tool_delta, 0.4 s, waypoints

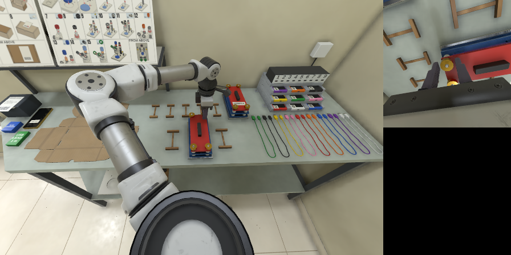R 61 480 490, 0 100 0, 2 0 -100, 35. Base. Head 0 50. Camera 567, 0 77 64, 100 0 0

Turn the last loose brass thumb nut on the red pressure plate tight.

R500500500500500500485 E501500
